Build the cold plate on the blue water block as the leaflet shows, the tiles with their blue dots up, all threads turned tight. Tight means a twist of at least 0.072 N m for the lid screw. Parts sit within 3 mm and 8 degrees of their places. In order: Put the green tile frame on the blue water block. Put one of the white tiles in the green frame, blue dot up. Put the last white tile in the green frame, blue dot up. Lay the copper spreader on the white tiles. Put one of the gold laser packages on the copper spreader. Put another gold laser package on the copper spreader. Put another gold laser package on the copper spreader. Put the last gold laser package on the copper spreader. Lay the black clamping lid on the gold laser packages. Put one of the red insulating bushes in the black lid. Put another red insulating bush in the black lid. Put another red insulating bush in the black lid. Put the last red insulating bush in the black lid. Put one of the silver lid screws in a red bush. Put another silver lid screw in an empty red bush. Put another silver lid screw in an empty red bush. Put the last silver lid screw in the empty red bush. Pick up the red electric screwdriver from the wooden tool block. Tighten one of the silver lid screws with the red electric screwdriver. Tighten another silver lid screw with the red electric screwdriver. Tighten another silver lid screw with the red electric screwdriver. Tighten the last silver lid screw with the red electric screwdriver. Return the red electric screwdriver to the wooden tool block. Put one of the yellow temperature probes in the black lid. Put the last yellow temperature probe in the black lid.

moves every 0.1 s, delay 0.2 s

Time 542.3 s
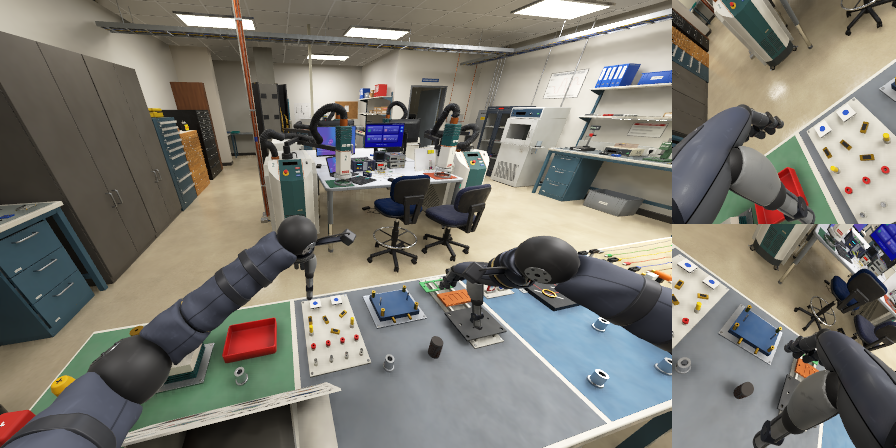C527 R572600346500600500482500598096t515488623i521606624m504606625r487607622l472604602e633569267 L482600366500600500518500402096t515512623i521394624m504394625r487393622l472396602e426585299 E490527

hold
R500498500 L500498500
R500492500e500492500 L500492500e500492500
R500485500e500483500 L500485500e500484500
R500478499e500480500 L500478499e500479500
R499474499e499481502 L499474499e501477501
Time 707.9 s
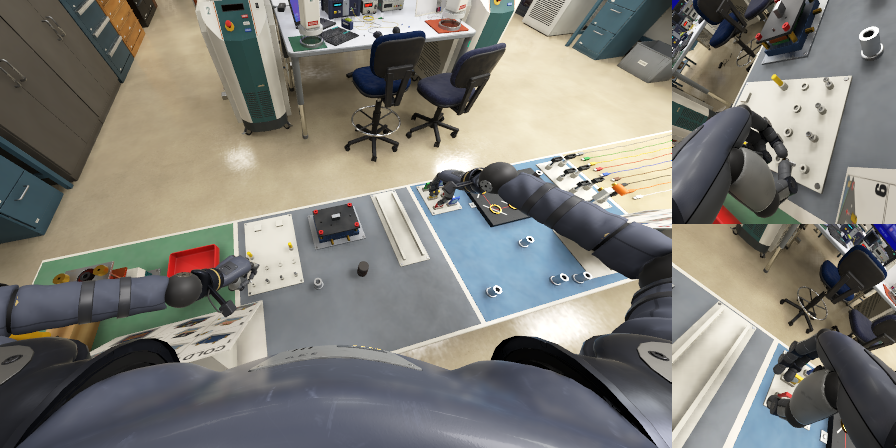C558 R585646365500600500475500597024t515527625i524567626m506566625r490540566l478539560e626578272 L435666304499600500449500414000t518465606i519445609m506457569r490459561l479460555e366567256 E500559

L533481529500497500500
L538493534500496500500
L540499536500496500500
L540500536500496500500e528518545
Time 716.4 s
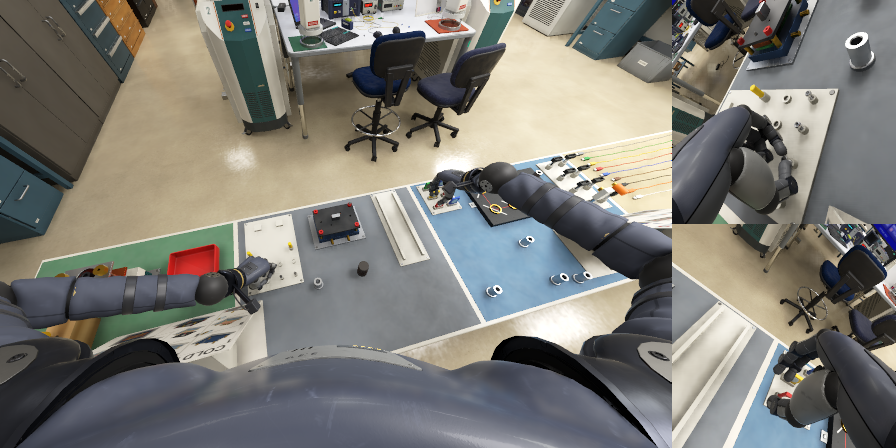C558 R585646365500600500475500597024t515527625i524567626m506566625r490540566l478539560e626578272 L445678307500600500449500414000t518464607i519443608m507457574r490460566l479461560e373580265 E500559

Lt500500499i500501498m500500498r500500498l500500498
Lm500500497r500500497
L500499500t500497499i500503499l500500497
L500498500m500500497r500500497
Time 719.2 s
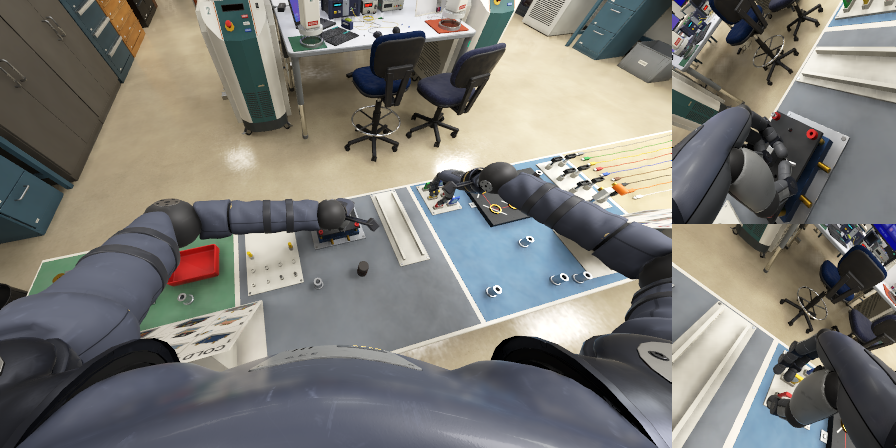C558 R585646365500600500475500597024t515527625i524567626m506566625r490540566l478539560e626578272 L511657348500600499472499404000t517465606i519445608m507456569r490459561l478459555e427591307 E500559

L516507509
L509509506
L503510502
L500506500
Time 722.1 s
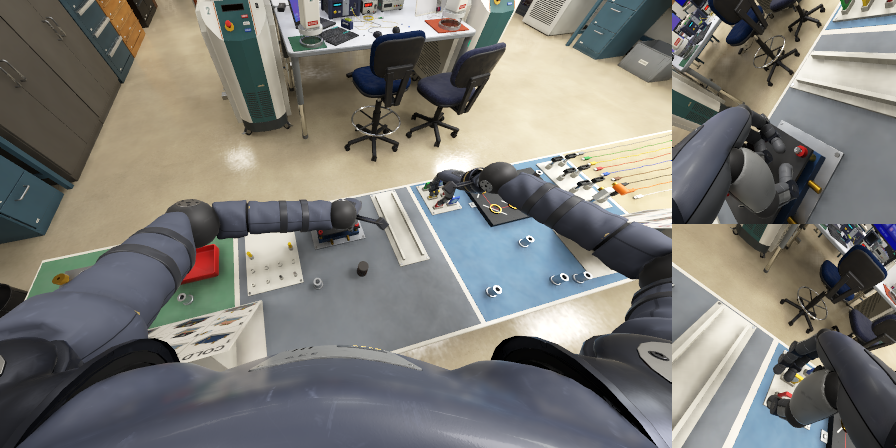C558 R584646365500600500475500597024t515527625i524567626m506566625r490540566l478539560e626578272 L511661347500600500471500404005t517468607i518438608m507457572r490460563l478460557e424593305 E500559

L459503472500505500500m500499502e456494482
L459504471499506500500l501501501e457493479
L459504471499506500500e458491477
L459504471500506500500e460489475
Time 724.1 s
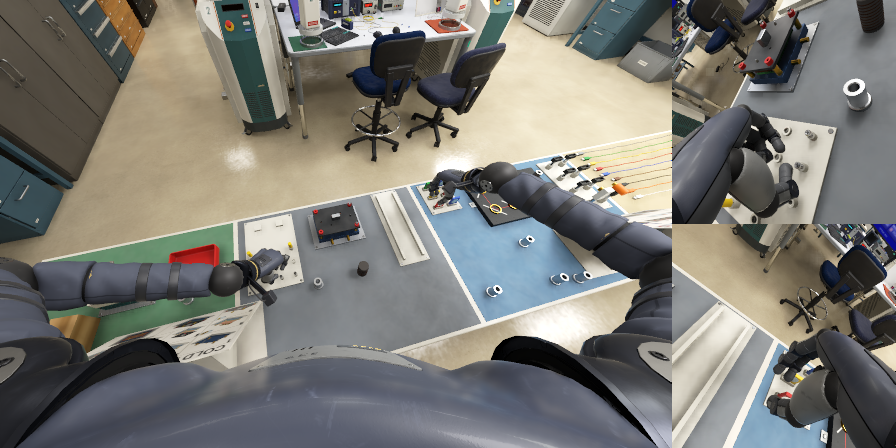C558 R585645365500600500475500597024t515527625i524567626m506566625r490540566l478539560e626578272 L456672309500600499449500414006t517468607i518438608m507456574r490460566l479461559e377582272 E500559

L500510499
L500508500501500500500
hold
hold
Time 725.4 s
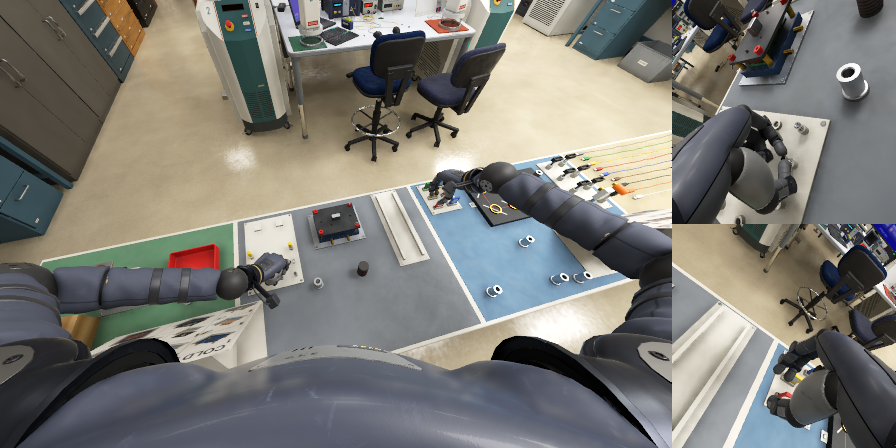C558 R585645365500600500475500597024t515527625i524567626m506566625r490540566l478539560e626578272 L456678310500600500449500414000t517464607i518444609m507456574r490460566l479461559e378585272 E500559

Lt500498499i500503499l500500497
L500499500m500500497r500500497
L500498500m500500497r500499498l501499498
L500497500r500499498
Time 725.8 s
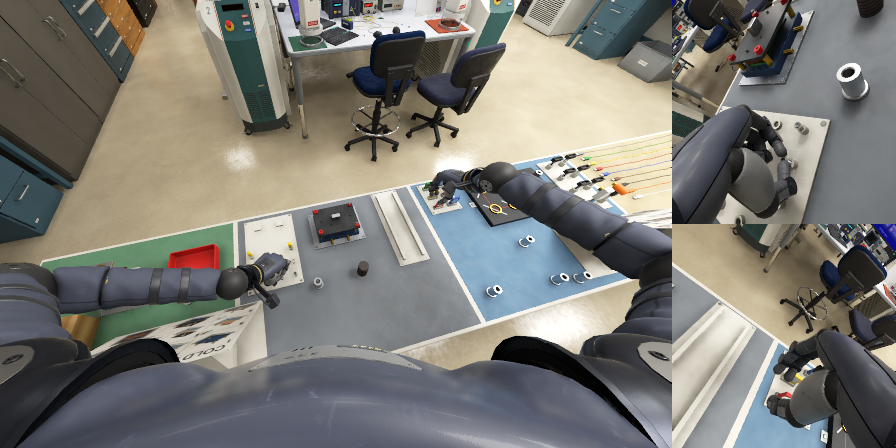C558 R585645365500600500475500597024t515527625i524567626m506566625r490540566l478539560e626578272 L456678310500600500449500414000t517465606i519445607m507456571r490460563l479461557e378585272 E500559

L500496500l500499499
L500494500t501498499r500499499
L500490500
L500480500
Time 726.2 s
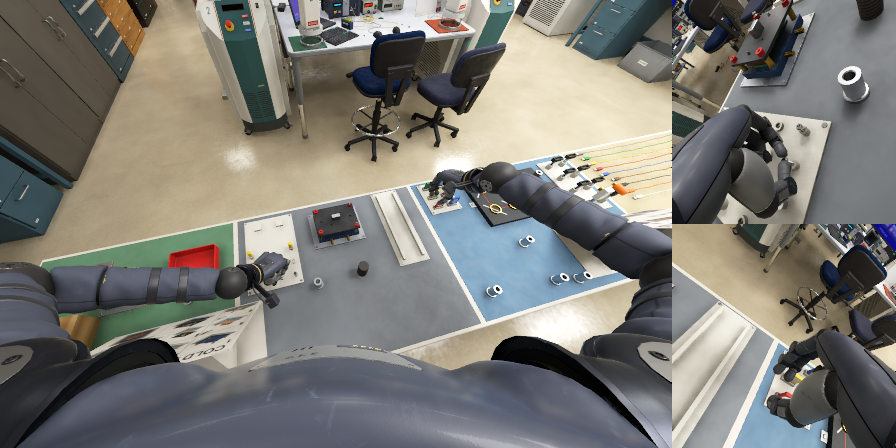C558 R585645365500600500475500597024t515527625i524567626m506566625r490540566l478539560e626578272 L456676310500600500449500414000t517465606i519445607m507456569r490459561l479460555e378584272 E500559

L500467501500498500500e492481502
L504460510500497500500
L511462523500495500500
L517473535499494500500
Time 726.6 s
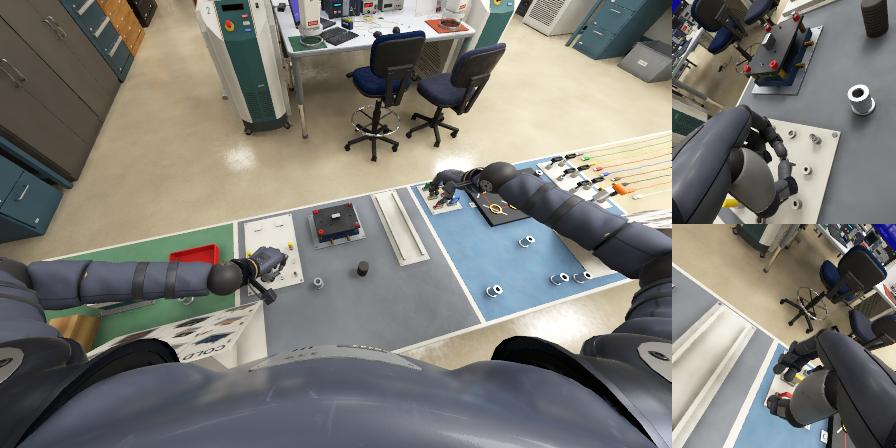C558 R585645365500600500475500597024t515527625i524567626m506566625r490540566l478539560e627578272 L457664312500600501451501413000t518465606i519445607m507456569r490459561l478460555e375578273 E500559

L521487545499494500500
L523496549500494500500e527504536
L523499549500494500500
L521500547500494500500
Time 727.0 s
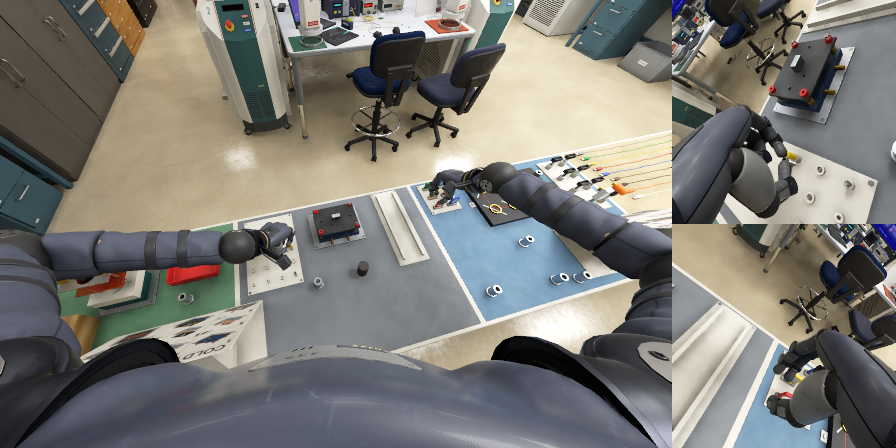C558 R585646365500600500475500597024t515527625i524567626m506566625r490540566l478539560e626578272 L466656329500600500460500409000t518465606i519445607m507456569r490459561l478460555e383578286 E500559

L520500544501494500500
L519499540501495500500
L517499537501496500500e527500522
L515500533500496500500
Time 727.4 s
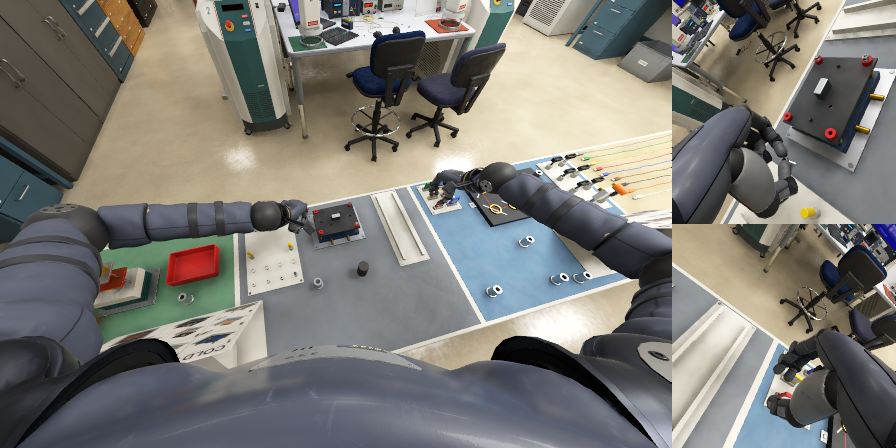C558 R585646365500600500475500597024t515527625i524567626m506566625r490540566l478539560e626578272 L475657349500600500468500405000t518465606i519445607m507456569r490459561l478460555e396580297 E500559

L513502529500497500500
L511503524501498500500
L509506519501498500500
L506508513
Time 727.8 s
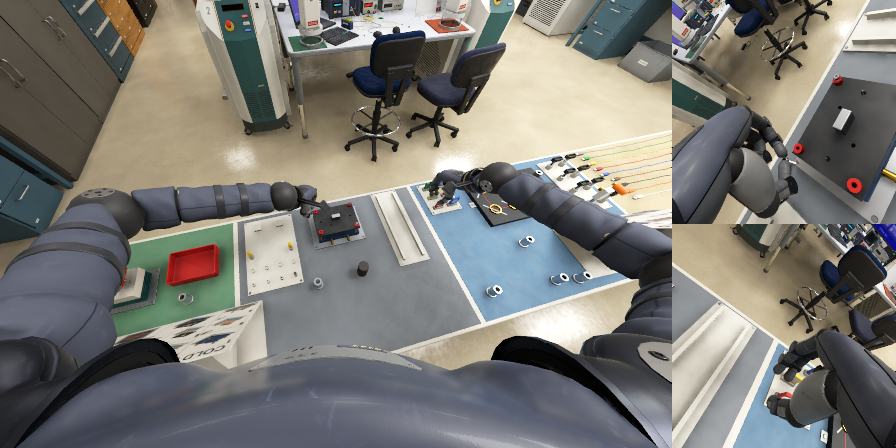C558 R585646365500600500475500597024t515527625i524567626m506566625r490540566l478539560e626578272 L481657362500600500472500404000t518465606i519445607m507456569r490459561l478460555e406580304 E500559

L503510507
L501508502
L499504500
hold
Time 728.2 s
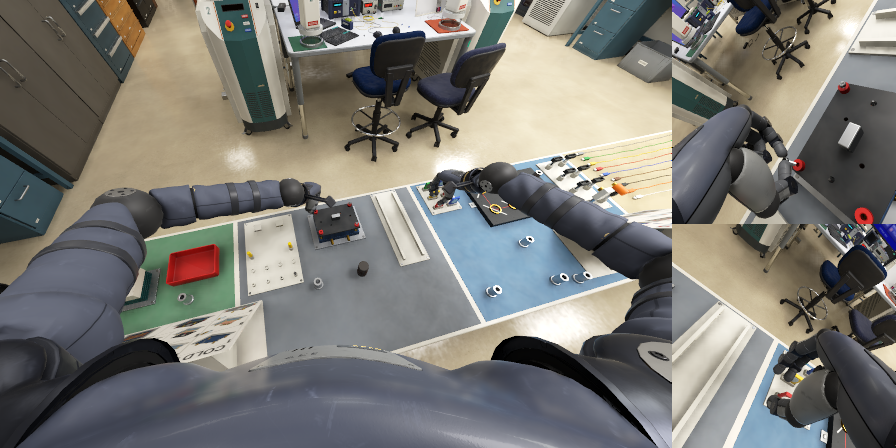C558 R585646365500600500475500597024t515527625i524567626m506566625r490540566l478539560e626578272 L483661366500600500473500404000t518465606i519445607m507456569r490459561l478460555e410583305 E500559

hold
hold
L500502500
L500504501
L500504501
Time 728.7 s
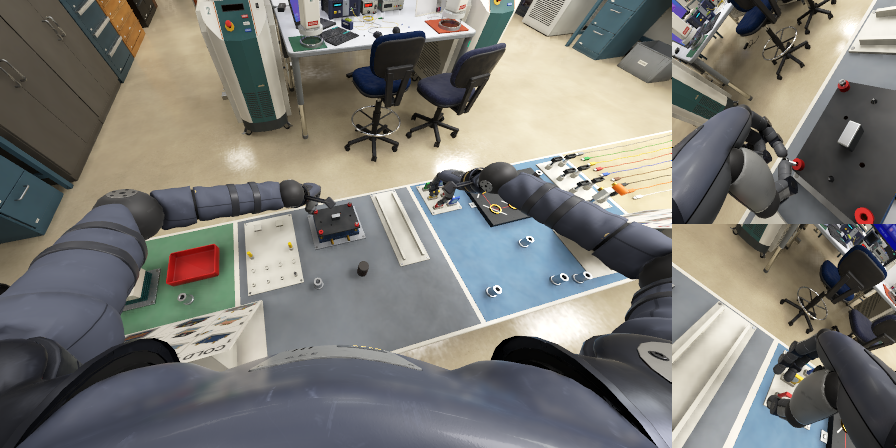C558 R585646365500600500475500597024t515527625i524567626m506566625r490540566l478539560e626578272 L482661366500600500473500404000t518465606i519445607m507456569r490459561l478460555e410583305 E500559

L500503500
L500504500t499498500i500503499
L500505500
L501506499
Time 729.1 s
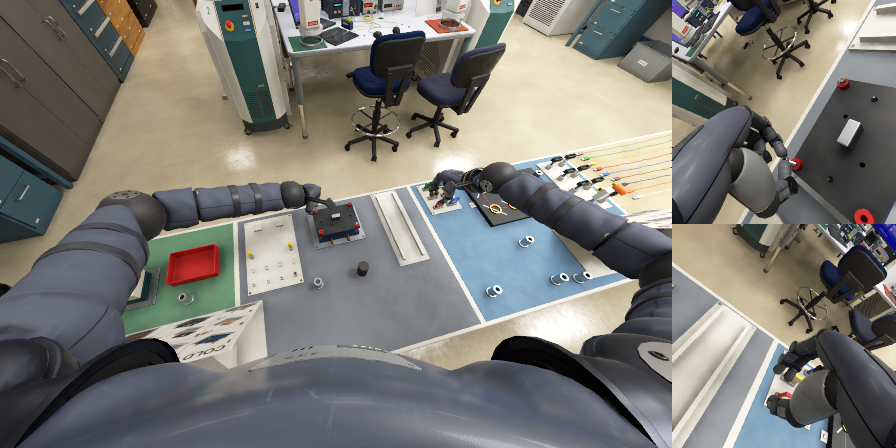C558 R585646365500600500475500597024t515527625i524567626m506566625r490540566l478539560e626578272 L482663366500600500473500404000t518465606i519445607m507456569r490459561l478460555e411584305 E500559

L501506499
hold
L500501500
hold
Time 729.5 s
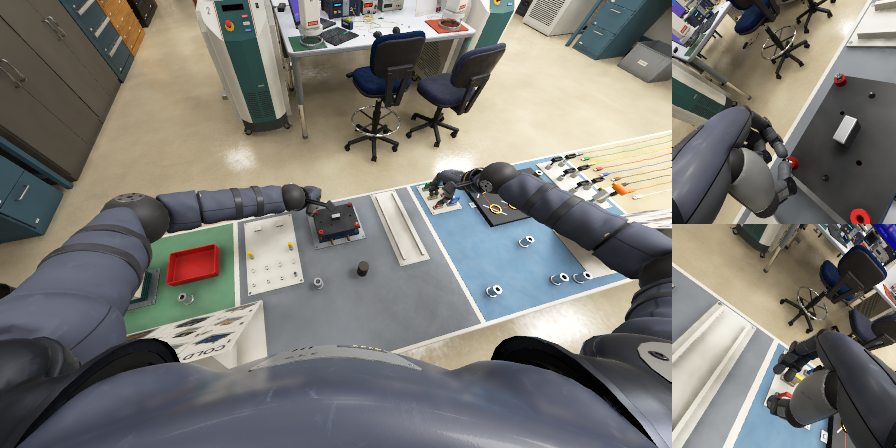C558 R585646365500600500475500597024t515527625i524567626m506566625r490540566l478539560e626578272 L483666366500600500473500404000t517465607i519446608m507456569r490459561l478460555e411585305 E500559

hold
Lt500498499i500501499
L500499500t500500499i500501500
L500498500t500502500i500498500
L499497500t500503500i500497500
L499490500t500505501i499494500e497492503
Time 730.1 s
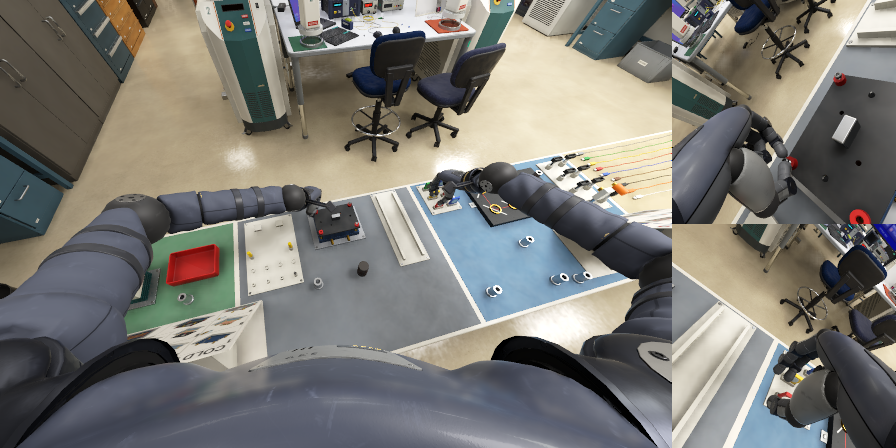C558 R585646365500600500475500597024t515527625i524567626m506566625r490540566l478539560e626578272 L483666366500600500473500404000t517465606i519446608m507456569r490459561l478460555e411585305 E500559

L499484497t500502500i499494500m500500502r500500502l500500502
L496489483500498500500
L490499466500496500500t501499500
L487504455500495500500t501499500m499500502r500500502l500500502e478507482
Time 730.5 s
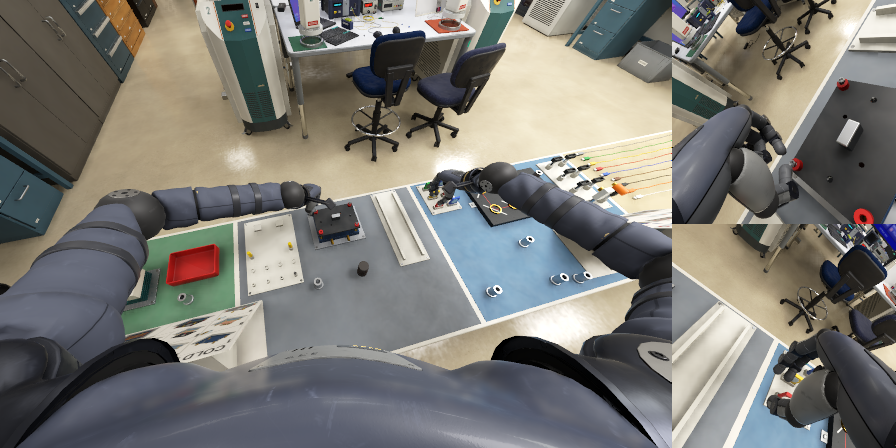C558 R585646365500600500475500597024t515527625i524567626m506566625r490540566l478539560e626578272 L482661365500600500473500404006t517469607i518440608m507456570r490459562l478460556e408583304 E500559

L486505451500494500500m499500502r500500502e478507481
L486505450500492500500e480510479
L486505451499492500500m500500502r500500502e482510479
L487505453499493500500m500500502r500501501l501501501e485509480
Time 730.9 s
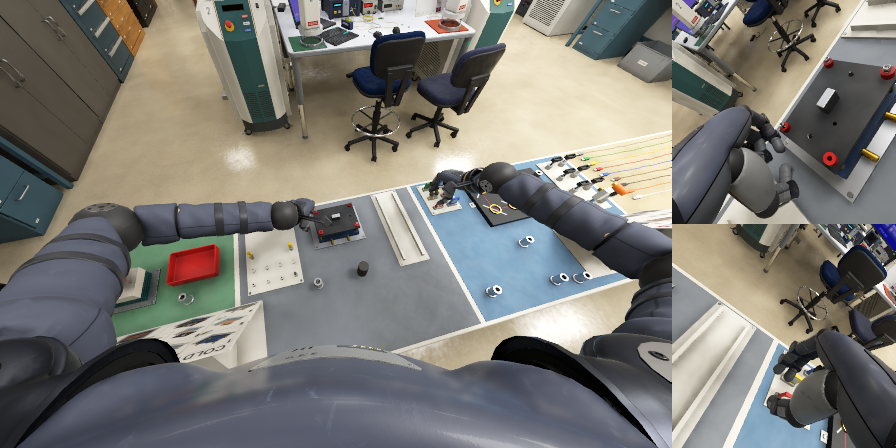C558 R585646365500600500475500597024t515527625i524567626m506566625r490540566l478539560e627578272 L477663345500600501482501402006t517468607i518438608m506456572r490459564l478460558e398587296 E500559

L488505455499493501500r500501501
L489504460500494501500
L490505465500495500500
L491508471499496500500
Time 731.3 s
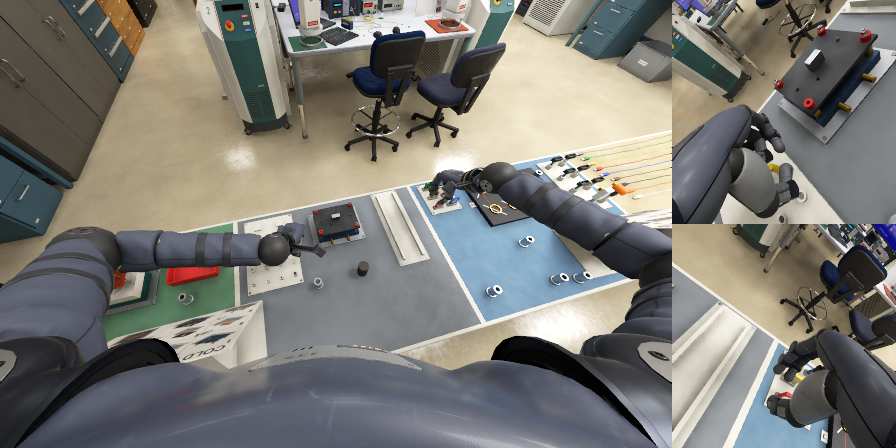C558 R585646365500600500475500597024t515527625i524567626m506566625r490540566l478539560e626578272 L471664325500600500493500400006t518468606i518438608m506457574r490460566l479461559e392591287 E500559

L493510477499497500500e497505491
L496512486
L498512493500499500500
L499508497
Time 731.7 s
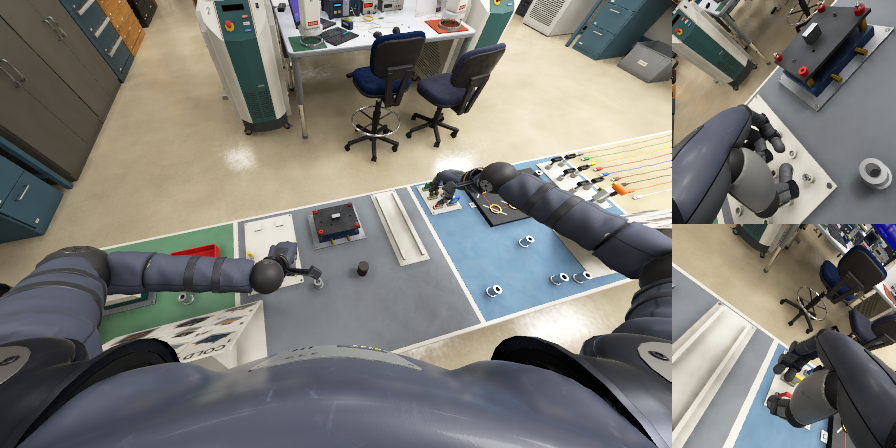C558 R585645365500600500475500597024t515527625i524567626m506566625r490540566l478539560e626578272 L467668314500600500499500400006t518468606i518438608m506457574r490460566l479461560e390593282 E500559

hold
hold
L500506500
L501513500
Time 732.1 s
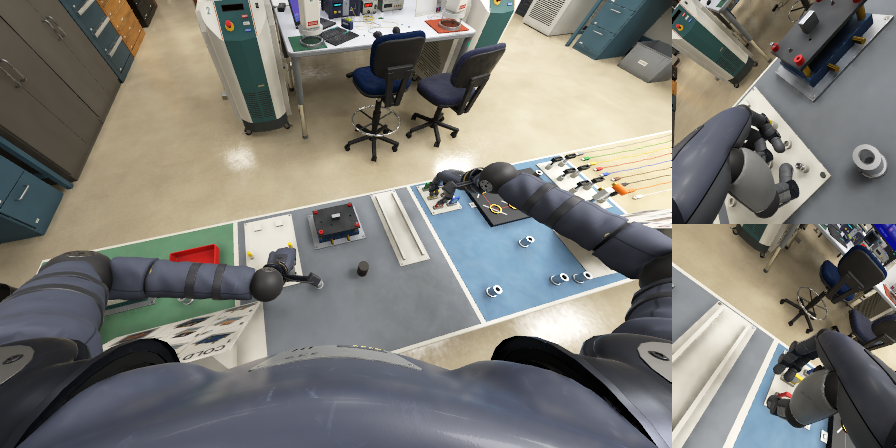C558 R585646365500600500475500597024t515527625i524567626m506566625r490540566l478539560e626578272 L467671312500600500499500400006t518468606i518438608m506457574r490460566l479461560e390594281 E500559

L501515499
L500513500
L499510500
L500508500
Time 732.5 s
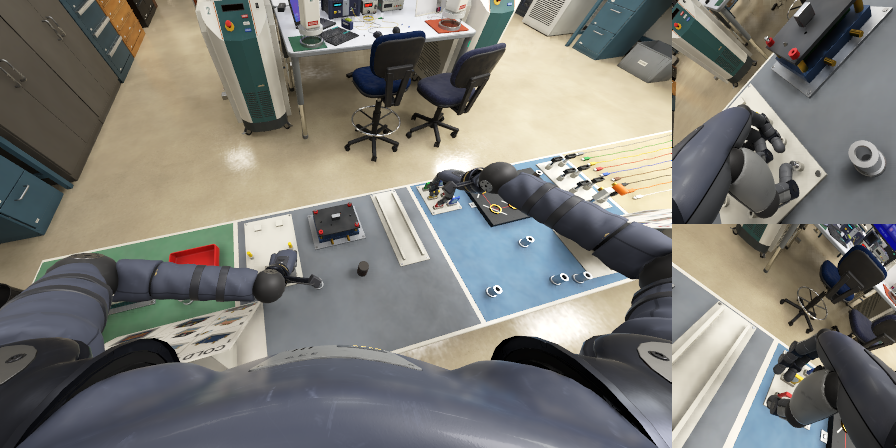C558 R585646365500600500475500597024t515527625i524567626m506566625r490540566l478539560e626578272 L467676312500600500499500400006t518468606i518438608m506457574r490460566l479461560e392597280 E500559

L500505500
hold
hold
Lt500496500i501504500
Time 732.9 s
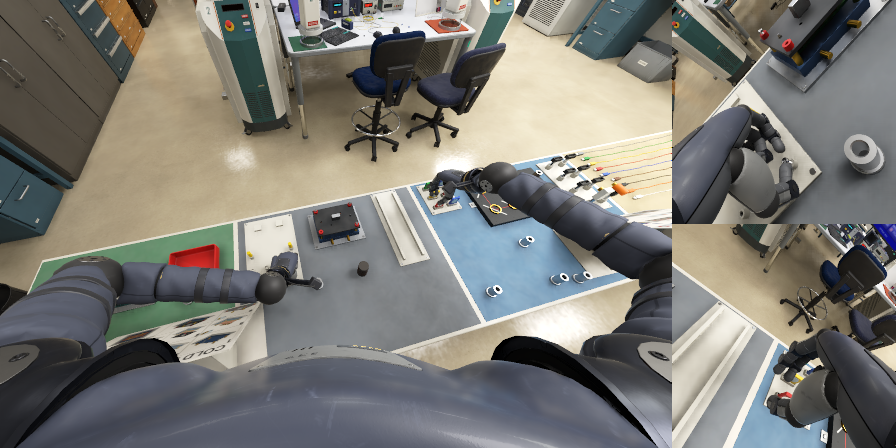C558 R585646365500600500475500597024t515527625i524567626m506566625r490540566l478539560e626578272 L467679312500600500499500400006t518468606i518438608m506457574r490460566l479461560e392598280 E500559

Lt500495500i501505500
hold
Li500505500
Li500505500
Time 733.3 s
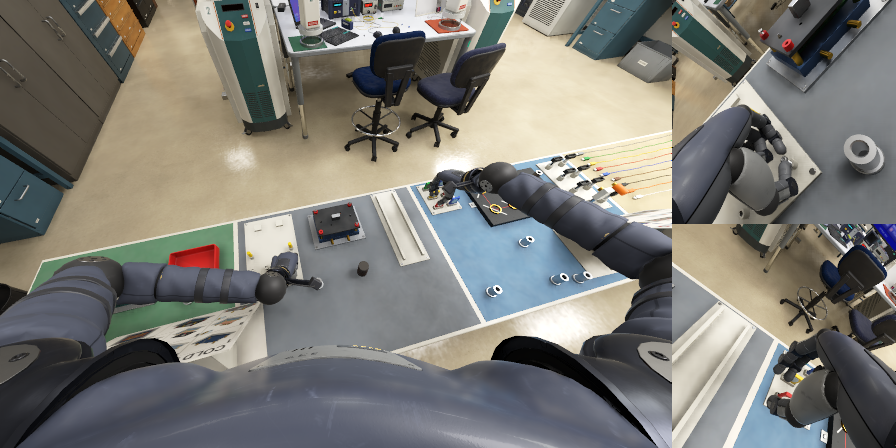C558 R585646365500600500475500597024t515527625i524567626m506566625r490540566l478539560e626578272 L467679312500600500499500400000t518464607i519442608m506456574r490460566l479461560e392598280 E500559

Lt500503500i500501500
Lt500501498i500501498m500500499r500500499l500500499
Lm500500497r500500497l500500498
Lt500497499i500503499l500500497
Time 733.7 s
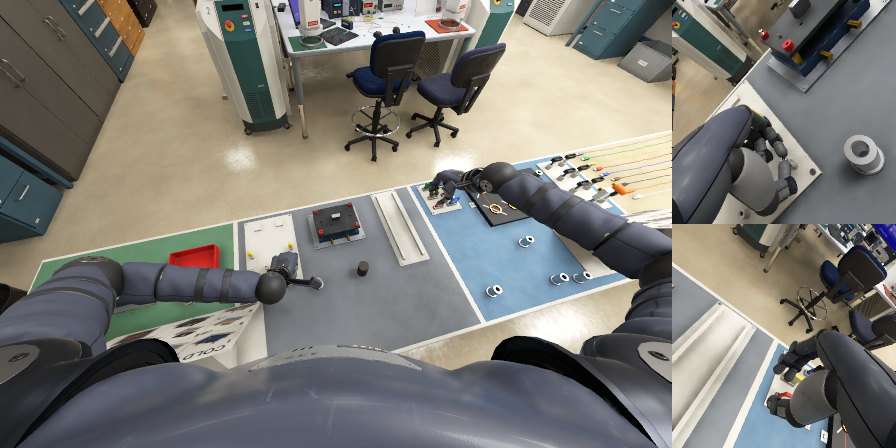C558 R585646365500600500475500597024t515527625i524567626m506566625r490540566l478539560e626578272 L467678312500600500499500400000t517465606i519444608m506456574r490460566l479461559e392598280 E500559

Lm500500497r500500497
L500499500m500500497r500499498l501499498
L500498500r500499498
L500498500l500499499
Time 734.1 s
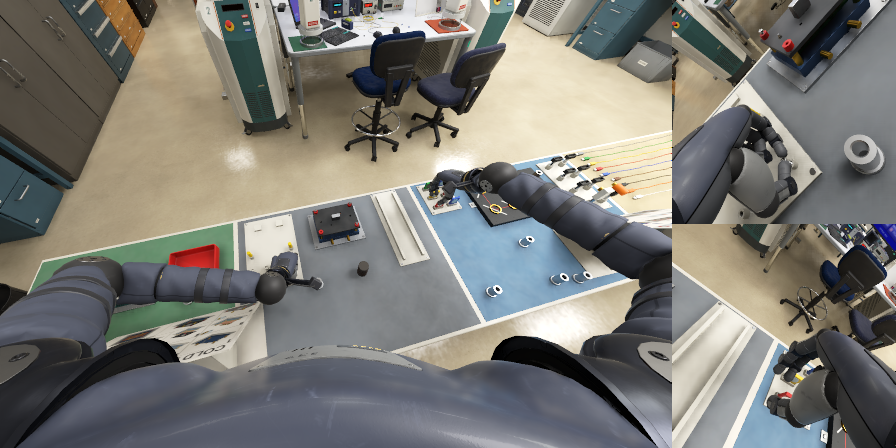C558 R585646365500600500475500597024t515527625i524567626m506566625r490540566l478539560e626578272 L467678312500600500499500400000t517465606i519445608m506456570r490460562l479461556e392598280 E500559

L500497500
L500495500
L500492500e499495504
L500487500
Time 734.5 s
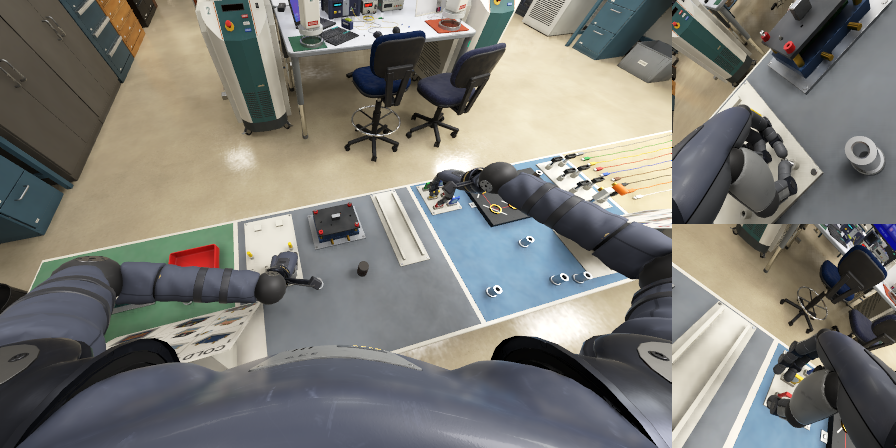C558 R585646365500600500475500597024t515527625i524567626m506566625r490540566l478539560e626578272 L467677312500600500499500400000t517465606i519445608m506456569r490459561l478460555e392597280 E500559

L501474501
L502462504
L510460514e502486516
L517466526500500501500
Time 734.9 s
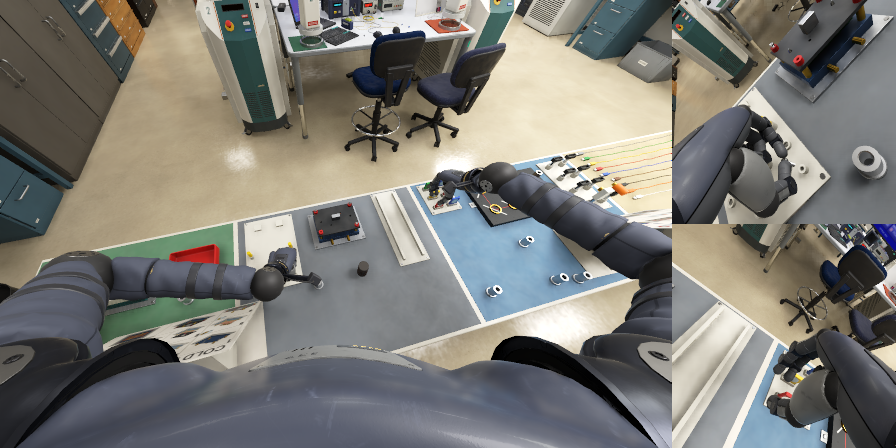C558 R585646365500600500475500597024t515527625i524567626m506566625r490540566l478539560e626578272 L467666313500600500499500400000t517465606i519445608m506456569r490459561l478460555e390593282 E500559

L523480535
L525493538
L523499536
L521500533e522499519
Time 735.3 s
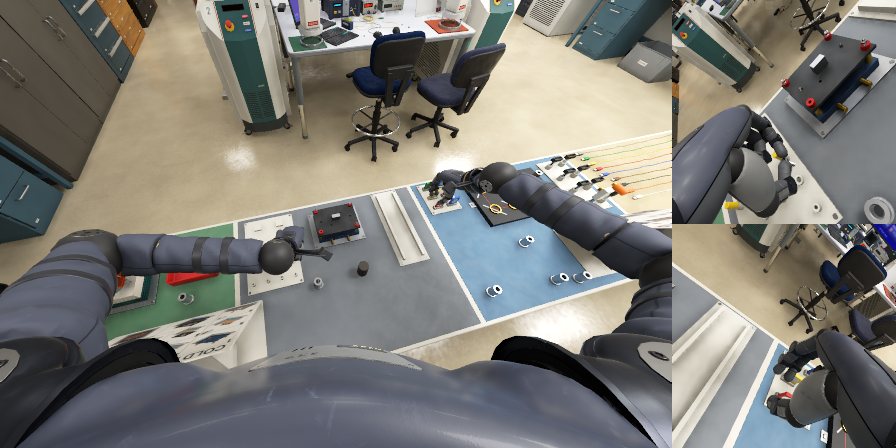C558 R585646365500600500475500597024t515527625i524567626m506566625r490540566l478539560e626578272 L476657327499600500499500400000t517465606i519445608m506456569r490459561l478460555e397591292 E500559

L518501528e521498517
L516502525
L513504520
L510507516
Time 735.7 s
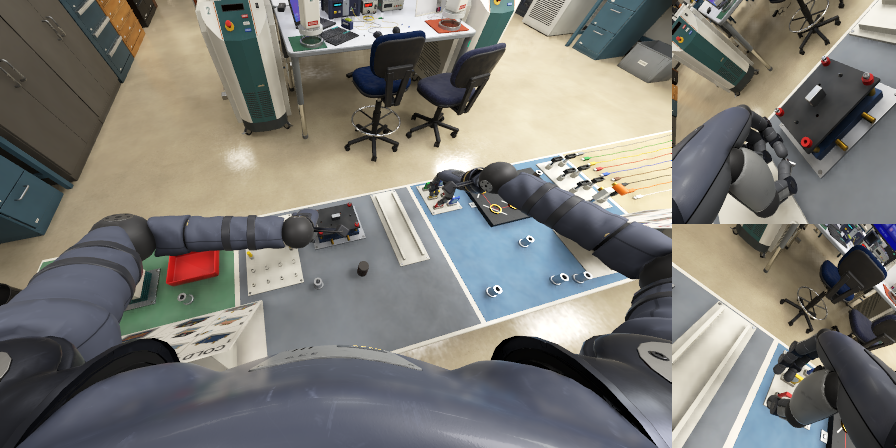C558 R585645365500600500475500597024t515527625i524567626m506566625r490540566l478539560e626578272 L485657340499600500499500400000t517465606i519445608m506456569r490459561l478460555e407591299 E500559

L506510510
L502510503
L500506500
hold
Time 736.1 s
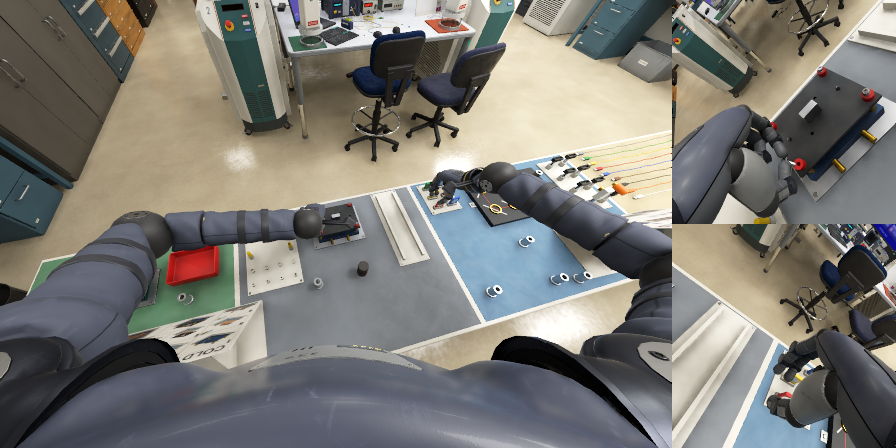C558 R585646365500600500475500597024t515527625i524567626m506566625r490540566l478539560e626578272 L488661344499600500499500400000t517465606i519445608m506456569r490459561l478460555e411593300 E500559

hold
L500503501
L500506503
L500505502
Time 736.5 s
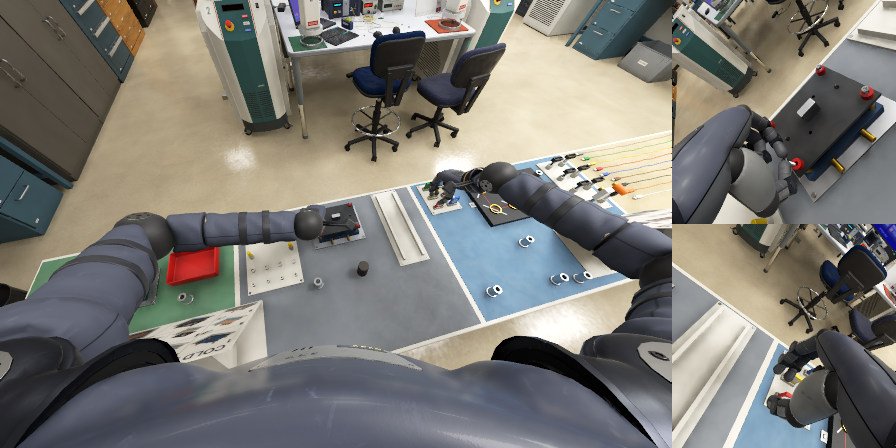C558 R585645365500600500475500597024t515527625i524567626m506566625r490540566l478539560e626578272 L488662345500600500499500400000t517465606i519445608m506456569r490459561l478460555e411593300 E500559

L500504500
L500505499
L500505500
L500505500
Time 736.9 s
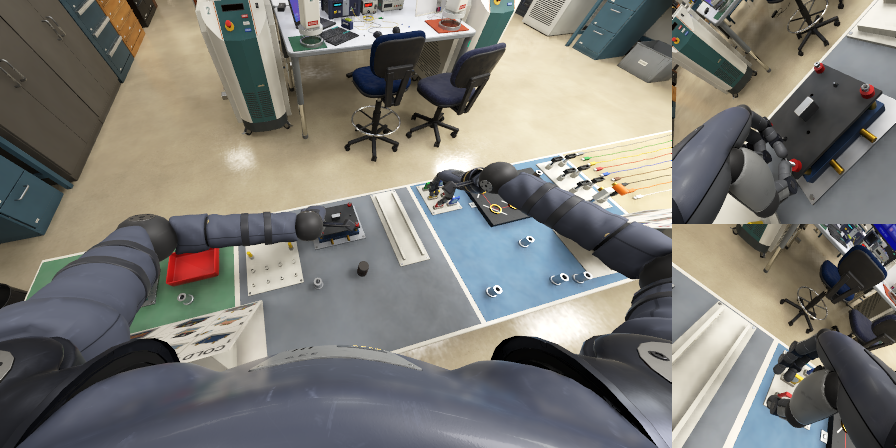C558 R585646365500600500475500597024t515527625i524567626m506566625r490540566l478539560e626578272 L488664345500600500499500400000t517465606i519445608m506456569r490459561l478460555e412594299 E500559

L500506500
hold
hold
Li500502499
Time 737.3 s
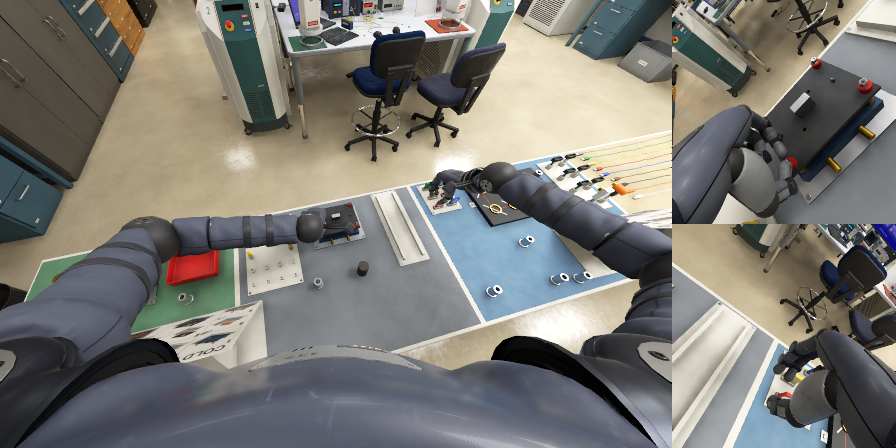C558 R585645365500600500475500597024t515527625i524567626m506566625r490540566l478539560e626578272 L488666345500600500499500400000t517465607i519446608m506456569r490459561l478460555e413595299 E500559

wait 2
Lt500499500i500501500
Lt500501500i500499500
L500498500t500502500i500497500
L500497500t500504501i499496500
L500495500t500504500i499494500e498495503
L500492500t500501500i499495500m500500502r500500502l500500502e498493504
L500488500t500499499m500501503l500501503
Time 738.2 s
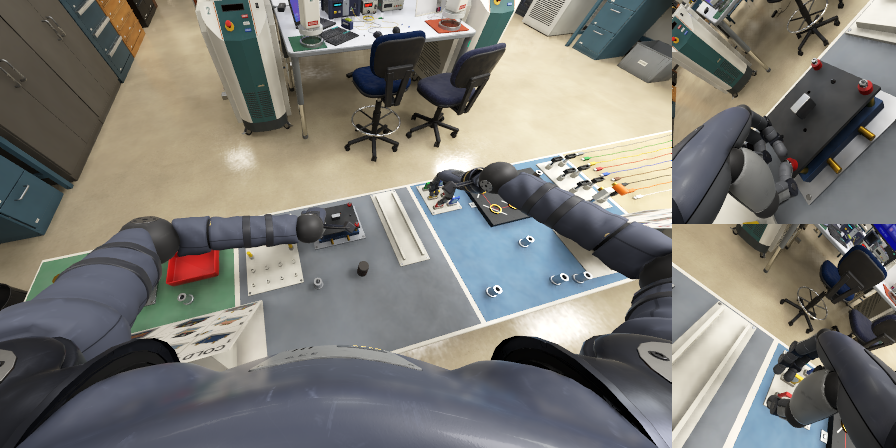C558 R585646365500600500475500597024t515527625i524567626m506566625r490540566l478539560e626578272 L488665345500600500499500400003t517468607i518443608m506456569r490459561l478460555e412594299 E500559

L499485499m500501504
L500483499m500500502r500500502l501501502
L500483500m500500502
L500489500m500499502r500500502l501500501
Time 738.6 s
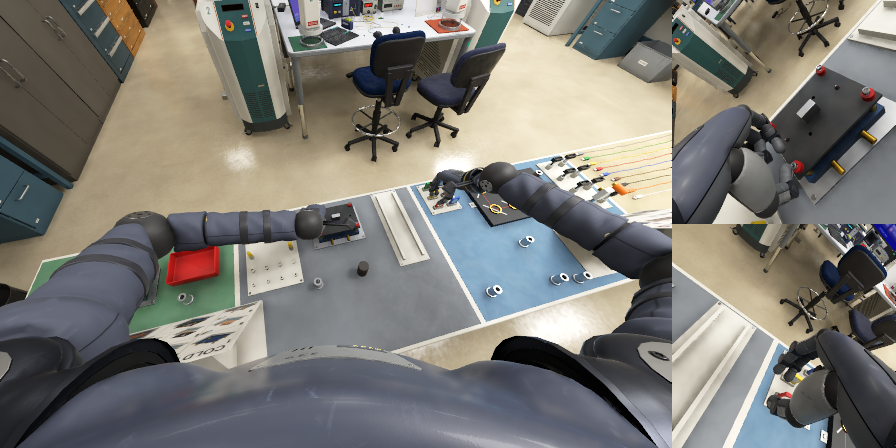C558 R585646365500600500475500597024t515527625i524567626m506566625r490540566l478539560e626578272 L488660345500600500499500400005t517468607i518439608m506457572r490459563l478461558e411592301 E500559

Ll500500501
Lr500501501
Lr500501501
hold
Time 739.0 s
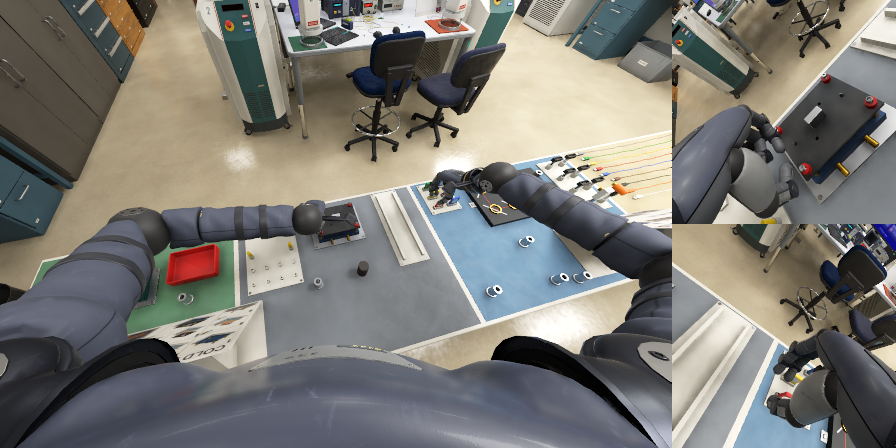C558 R585646365500600500475500597024t515527625i524567626m506566625r490540566l478539560e626578272 L488656345500600500499500400006t517468606i518438608m506457574r490460566l479461560e410591301 E500559

Lt501503504i499496505m500500504r500500501
Lt501514514i497482515m499497521r499501514l501501504
Lt500530518i499467517m498475543r498489539l501499526
Lt499538512i501463510m496452545r496456554l497476546
Lt498529504i505475502m497442530r498436541l492442540
Lt498516499i505491499m500459510r499450519l491439519
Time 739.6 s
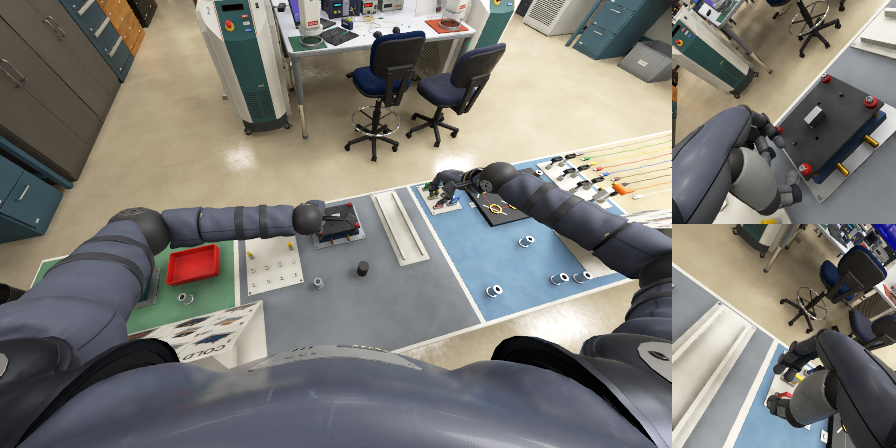C558 R585646365500600500475500597024t515527625i524567626m506566625r490540566l478539560e626578272 L488656345500600500499500400043t518488623i515413625m505447606r489458592l480463575e410591301 E500559

Lt498507499i504496499m501479501r501470501l496461500
Lr500488498l500485495
Ll501493496
hold
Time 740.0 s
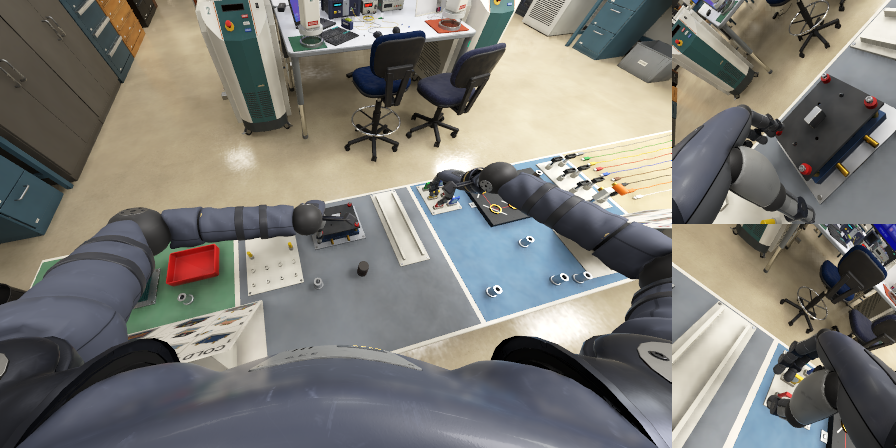C558 R585646365500600500475500597024t515527625i524567626m506566625r490540566l478539560e626578272 L488656345500600500499500400096t515511623i521397625m504396626r488398623l471402606e410591301 E500559

hold
Le500507495
L501500500e500519486
L500500500500501500500e501527480
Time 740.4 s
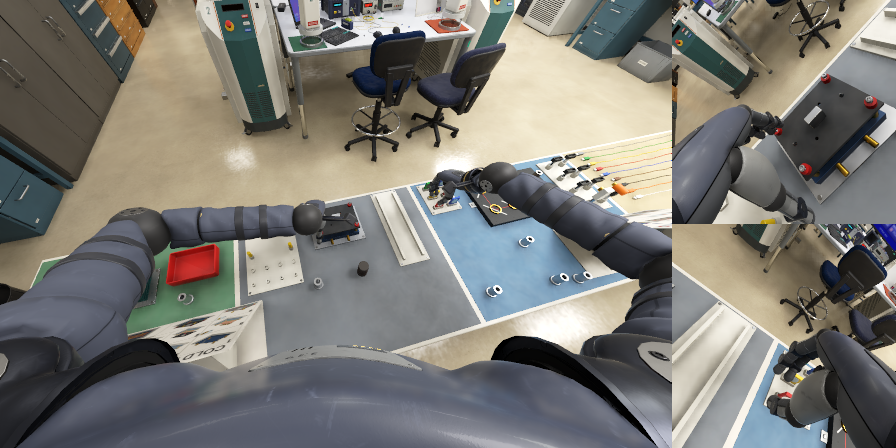C558 R585646365500600500475500597024t515527625i524567626m506566625r490540566l478539560e626578272 L488656345500600500499500400096t515512623i521394624m504394626r487393622l473398604e410592300 E500559

Le503529477
Le506529476
Le509528475
Le511527475
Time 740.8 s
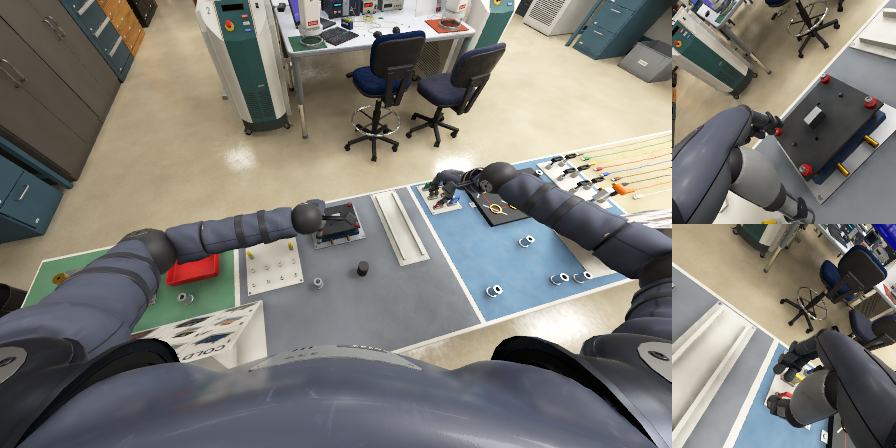C558 R585646365500600500475500597024t515527625i524567626m506566625r490540566l478539560e626578272 L488656345500600500498500400096t515512623i521394624m504394626r487393622l473398604e412604291 E500559

Le514526475
Le516525474
Le519523474
Le518519477
